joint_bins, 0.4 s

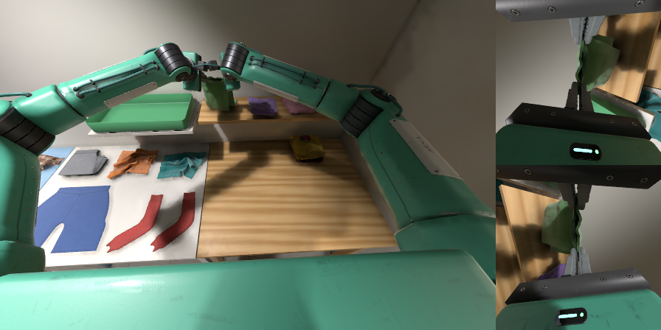R joints 87 13 -78 79 39 -66 -32, 808 46 489, 80 20 -56, 55 13 83, 4. L joints 91 35 -85 90 48 -56 -36, 810 138 490, 81 -18 -56, -55 12 -83, 5. Torso joints 807. Base. Head -3 52. Camera 133 -3 791, 62 -3 -79, -5 -100 0

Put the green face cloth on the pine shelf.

122 132 125 142 122 122 136 5 121 134 127 143 119 125 139 6 128 128 128 128 128 128
